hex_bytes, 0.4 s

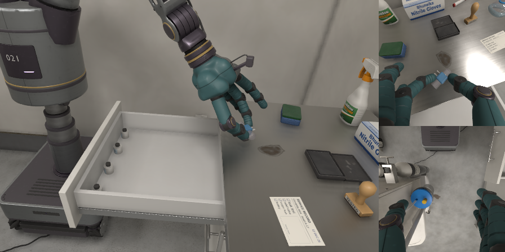R -681 233 462, 0 100 0, 100 0 -6, 202, tips 0 -119 232, 37 116 235, 0 116 235, -37 116 235. L 191 416 651, 59 79 -17, -36 7 -93, 34, tips 0 33 232, 37 -124 232, 0 -30 235, -37 -124 232. Camera 614, 3 55 84, 100 -6 0

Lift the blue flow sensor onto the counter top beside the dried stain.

7FD7FE7FF8008008000008008008008008008008008008008008008008A77A98E07C68077C4E73800800800800800800800800800800800800
